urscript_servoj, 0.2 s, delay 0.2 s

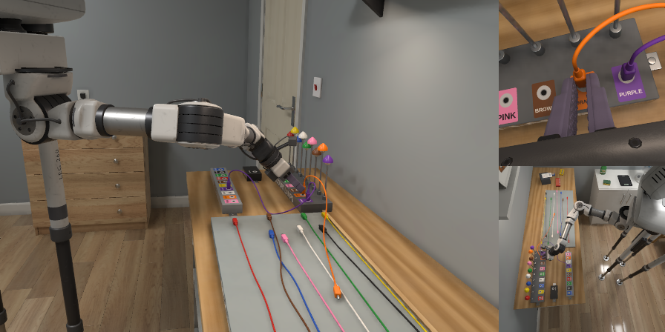R joints 7 92 -105 97 -136 64 85, 788 393 58, 65 26 -71, 37 -93 0, 11. Torso joints 643. Base. Camera 837 -734 442, -18 95 -28, 98 19 3
servoj([0.1295, 1.6065, -1.8260, 1.6882, -2.3766, 1.1095, 1.4759])
rq_move(230)
set_torso([0.643])
set_base([0.000, 0.000, 0.0000])

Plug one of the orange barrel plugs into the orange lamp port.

servoj([0.1191, 1.5845, -1.8416, 1.6635, -2.3707, 1.0995, 1.4640])
rq_move(255)
set_base([0.000, 0.000, 0.0003])
